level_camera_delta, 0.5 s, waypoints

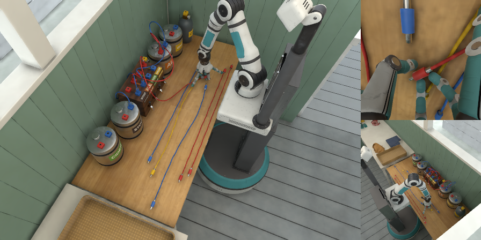R 168 1375 1179, 10 99 4, -43 0 91, 30, tips 0 -22 146, 113 -36 129, 14 19 147, -13 18 147, -111 -36 131. Base. Camera 1395, 0 86 51, 100 0 0

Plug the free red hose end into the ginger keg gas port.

R500506499500500500499t500500500i500500500m500500499r500500500l497500497 B500500500
